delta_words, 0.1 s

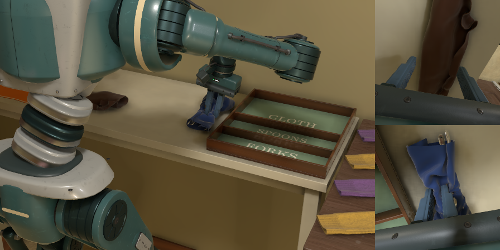R 76 694 1405, -15 99 6, -89 -16 42, 15. L -292 652 1526, 0 100 -1, -39 -1 -92, 75. Base. Camera 719, 0 46 89, 100 -1 0

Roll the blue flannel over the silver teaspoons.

R up 4 away 1 tipaway 0 open 5 L right 0 B500500500
